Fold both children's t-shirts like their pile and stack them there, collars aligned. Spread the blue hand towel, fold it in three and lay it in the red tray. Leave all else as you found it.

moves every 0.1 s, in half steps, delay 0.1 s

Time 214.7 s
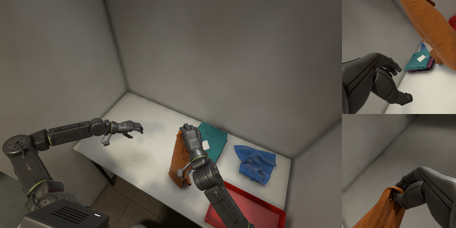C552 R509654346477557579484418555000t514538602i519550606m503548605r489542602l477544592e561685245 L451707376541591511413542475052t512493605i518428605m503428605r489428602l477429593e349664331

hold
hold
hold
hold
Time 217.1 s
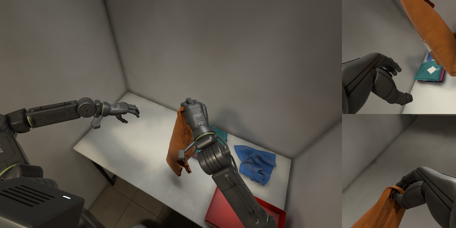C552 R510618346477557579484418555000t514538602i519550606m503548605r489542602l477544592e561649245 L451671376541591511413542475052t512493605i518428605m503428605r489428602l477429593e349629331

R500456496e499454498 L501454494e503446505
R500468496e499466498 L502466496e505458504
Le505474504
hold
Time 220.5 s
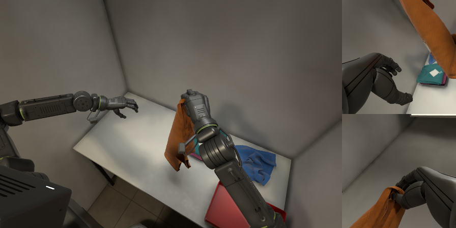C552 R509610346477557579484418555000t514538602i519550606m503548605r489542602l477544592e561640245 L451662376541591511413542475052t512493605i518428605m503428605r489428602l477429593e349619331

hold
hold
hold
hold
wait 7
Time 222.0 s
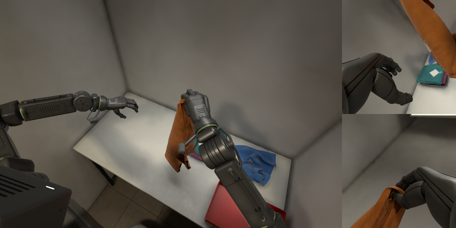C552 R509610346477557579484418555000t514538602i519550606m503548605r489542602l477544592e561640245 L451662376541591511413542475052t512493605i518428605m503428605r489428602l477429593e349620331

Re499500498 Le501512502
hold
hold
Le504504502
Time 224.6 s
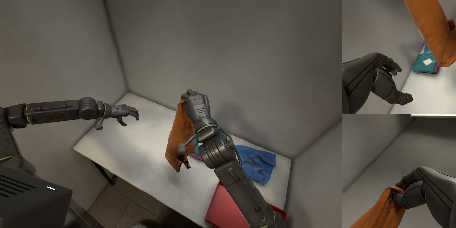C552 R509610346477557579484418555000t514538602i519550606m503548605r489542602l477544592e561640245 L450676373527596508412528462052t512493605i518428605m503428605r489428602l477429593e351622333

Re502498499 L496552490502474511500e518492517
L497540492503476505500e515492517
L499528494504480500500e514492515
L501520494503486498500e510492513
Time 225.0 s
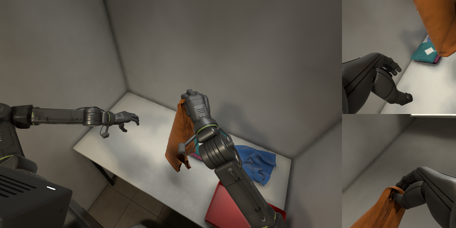C552 R509610346477557579484418555000t514538602i519550606m503548605r489542602l477544592e561639244 L449685373520597512417523449052t512493605i518428605m503428605r489428602l477429593e353621335

L501512494505490497500e509492511
L501506494503494498500e507496507
Le504496507
hold
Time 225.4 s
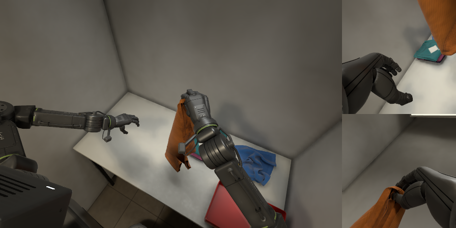C552 R509610346477557579484418555000t514538602i519550606m503548605r489542602l477544592e561639244 L449687372521597515421526445052t512493605i518428605m503428605r489428602l477429593e354620336

hold
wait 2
L502498499
L507496500503502501500
L514492500506504501500
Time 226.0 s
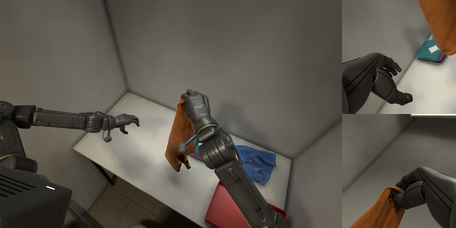C552 R509610346477557579484418555000t514538602i519550606m503548605r489542602l477544592e561639244 L449687372521597515421526445052t512493605i518428605m503428605r489428602l477429593e355620337

Re502500499 L523488500508506505500e518506514
L535486499510508505500e525510517
Re499500503 L546484497510510505500e528518522
L553482495512512504500e534522524
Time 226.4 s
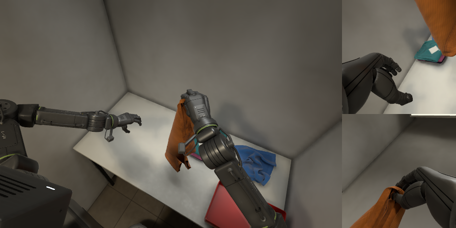C552 R509610346477557579484418555000t514538602i519550606m503548605r489542602l477544592e562639244 L453686373519596518418526448052t512493605i518428605m503428605r489428602l477429593e357621339

L561480492512512504500e536530524
L565478487513512501500e538540523
L567478486512510500500e539550521
L565478483508510497500e537562514
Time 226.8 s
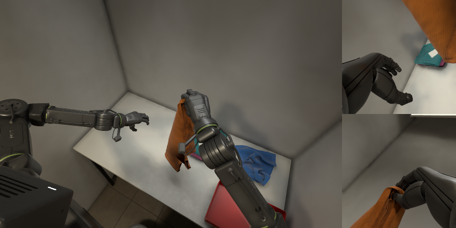C552 R510610346477558579484418555000t514538602i519550606m503548605r489542602l477544592e562639245 L463683373518596523414527456052t512493605i518428605m503428605r489428602l477429593e363625343

L559480485e536574508
L548480486501504494500e529582498
L533484493499498494500e526588489
L517488501496494493500e517590478
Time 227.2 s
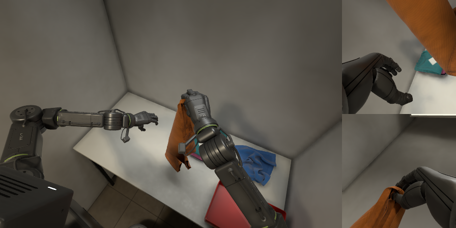C552 R510610346477557579484418555000t514538602i519550606m503548605r489542602l477544592e562639244 L473680370520595525413529461052t512493605i518428605m503428605r489428602l477429593e369637344

L498496508492490495500e511590469
L479502515491486496500e503588460
L462510522489484497500e496584453
L447516524488482500500e490576447
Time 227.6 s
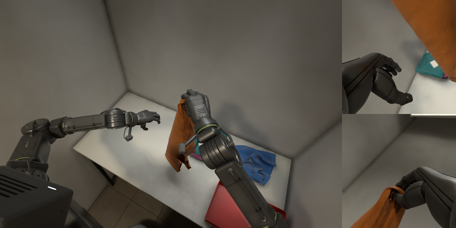C552 R510610346477557579484418555000t514538602i519550606m503548605r489542602l477544592e562639244 L474679371522595522415530456052t512493605i518428605m503428605r489428602l477429593e371651340

L436522526488482500500e487566445
L429526523488482503500e485556446
L430526520490482504500e485546450
L437524516492484505500e488536458
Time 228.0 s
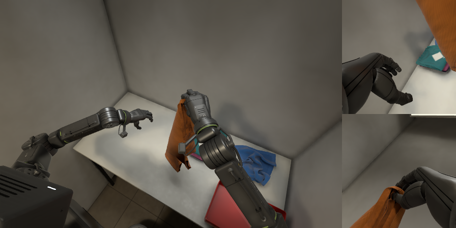C552 R510610346477557579484418555000t514538602i519550606m503548605r489542602l477544592e562639244 L464682376520597517420526445052t512493605i518428605m503428605r489428602l477429593e368663331

L448520511493488504500e492528468
L462514507495492503500e495518477
hold
L492500498
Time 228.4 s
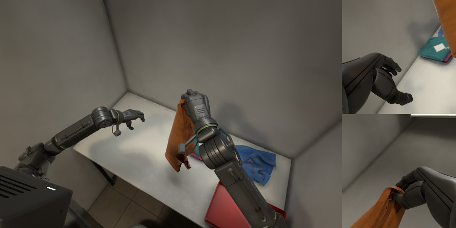C552 R509610346477557579484418555000t514538602i519550606m503548605r489542602l477544592e562639244 L455686378517598513424521438052t512493605i518428605m503428605r489428602l477429593e366668324

L498498497
hold
hold
B501503501
B503513505
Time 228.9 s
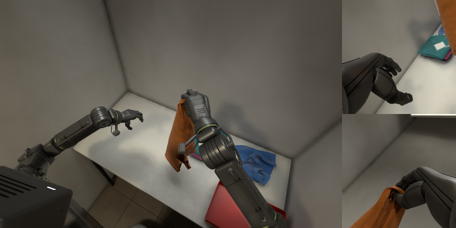C552 R510610346477557579484418555000t514538602i519550606m503548605r489542602l477544592e561639244 L454687378516598513425521437052t512493605i518428605m503428605r489428602l477429593e366669323

L497500499500498500500 B506527511
L492502505 B509540516
B511548520
B512553521
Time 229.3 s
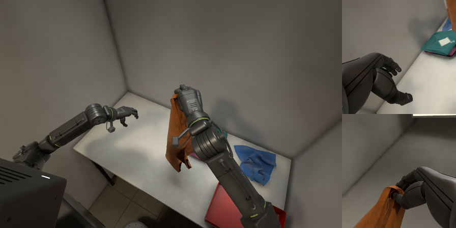C552 R501610354475557578483418554000t514538602i519550606m503548605r489542602l477544592e554639256 L444686385515598514427521435052t512493605i518428605m503428605r489428602l477429593e356669329

B512552521
B511546519
B508536515
B505524510
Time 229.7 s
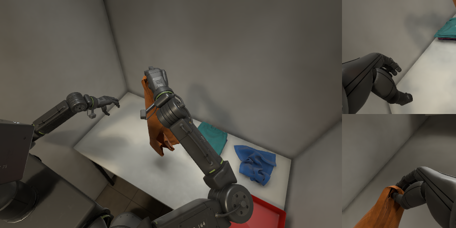C552 R475610377470558576479418554000t514538602i519550606m503548605r489542602l477544592e538639279 L417687404515598514431521430052t512493605i518428605m503428605r489428602l477429593e336669340

B502511504
hold
hold
hold
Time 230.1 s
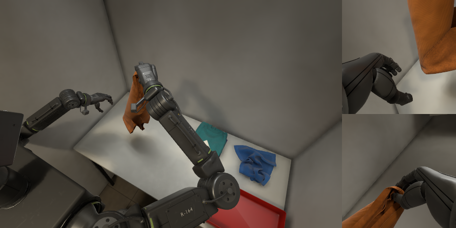C552 R469610381469558576478418553000t514538602i519550606m503548605r489542602l477544592e533639284 L410687407515598515432521429052t512493605i518428605m503428605r489428602l477429593e329669343

hold
hold
hold
hold
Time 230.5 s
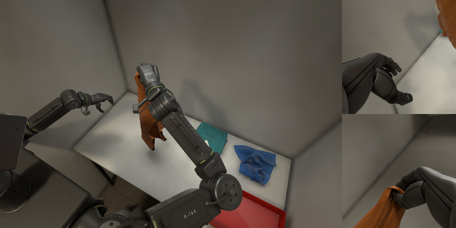C552 R471610380469557576479418553000t514538602i519550606m503548605r489542602l477544592e532639285 L411687407514598515432521429052t512493605i518428605m503428605r489428602l477429593e329669342

hold
hold
hold
hold
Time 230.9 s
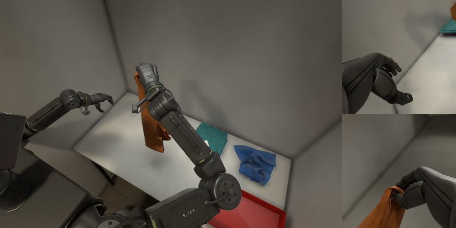C552 R470610381469557576478418553000t514538602i519550606m503548605r489542602l477544592e532639285 L411687407514598515432521429052t512493605i518428605m503428605r489428602l477429593e329669343

hold
hold
hold
hold
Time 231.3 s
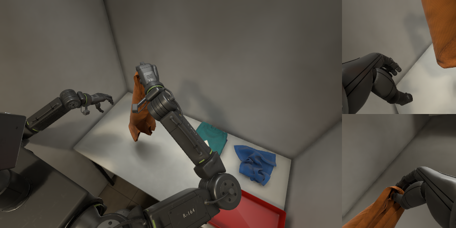C552 R470610381469557576478418553000t514538602i519550606m503548605r489542602l477544592e532639285 L411687407514598515432521429052t512493605i518428605m503428605r489428602l477429593e329669343

hold
hold
hold
R500508496e500508500 L501508497e503510501
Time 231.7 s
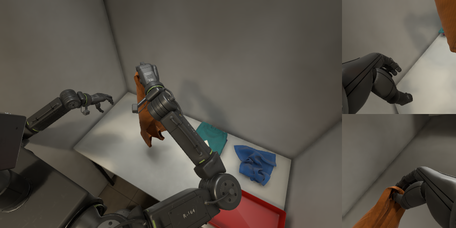C552 R470610381469557576478418553000t514538602i519550606m503548605r489542602l477544592e532639285 L411687407514598515432521429052t512493605i518428605m503428605r489428602l477429593e329669343

R500522496e500522500 L501522497e503524501
R500538496e500540500 L501538497e503540501
R501554497e500552500 L499554498e502550499
R501560497e499558498 L499560498e502556499
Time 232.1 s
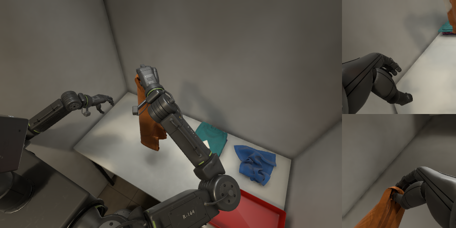C552 R470613381469557576478418553000t514538602i519550606m503548605r489542602l477544592e532642285 L411690407514598515432521429052t512493605i518428605m503428605r489428602l477429593e329672342

R501560497e499558498 L500560496e502556499
R500554496e498556501 L500554496e503554501
R500550496e498552501 L500550496e501552502
R500550496e499552503 L501550497e504552502
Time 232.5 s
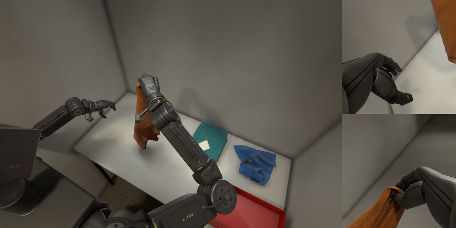C552 R470624381469557576478418553000t514538602i519550606m503548605r489542602l477544592e532652284 L411701407514598515432521429052t512493605i518428605m503428605r489428602l477429593e329681342

R501548497e499548503 L501548497e502552503
R501548497e499550503 L501548497e504554502
R501548497e499550503 L499548498e502552503
R500546496e499548503 L499546498e502552503
